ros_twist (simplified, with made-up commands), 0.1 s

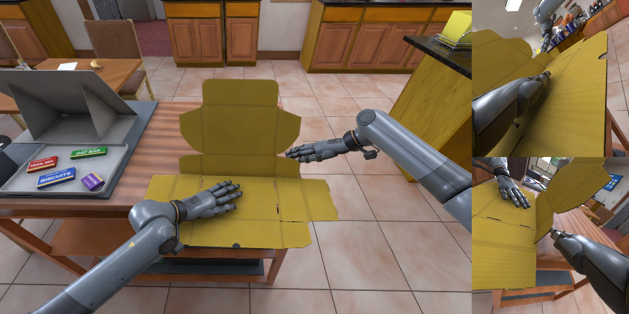R 602 -266 861, -16 14 -98, 48 88 5, 28, tips 58 103 74, 33 143 97, 6 153 101, -22 145 97. L 470 59 804, 21 -31 -93, -60 71 -37, 28, tips 58 -103 74, 33 -143 97, 6 -153 101, -22 -144 97. Base. Head 0 45. Camera 129 0 1399, 71 0 -71, 0 -100 0

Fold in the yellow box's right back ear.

right_twist: {linear: {x: 0.000, y: 0.000, z: 0.000}, angular: {x: 0.00, y: 0.00, z: 0.00}}
right_gripper: {position: 0.029}
right_thumb: {thumb_x: -0.010, thumb_y: 0.000, thumb_z: 0.001}
right_index: {index_x: 0.000, index_y: 0.000, index_z: 0.000}
right_middle: {middle_x: 0.000, middle_y: 0.000, middle_z: 0.000}
right_ring: {ring_x: 0.000, ring_y: 0.000, ring_z: 0.000}
left_twist: {linear: {x: 0.000, y: 0.000, z: 0.000}, angular: {x: 0.00, y: 0.00, z: 0.00}}
left_gripper: {position: 0.013}
left_thumb: {thumb_x: 0.000, thumb_y: 0.000, thumb_z: 0.000}
left_index: {index_x: 0.000, index_y: 0.000, index_z: 0.000}
left_middle: {middle_x: 0.000, middle_y: 0.000, middle_z: 0.000}
left_ring: {ring_x: 0.000, ring_y: 0.000, ring_z: 0.000}
cmd_vel: {linear: {x: 0.000, y: 0.000}, angular: {z: 0.00}}
head: {pan: 0.00, tilt: 0.00}
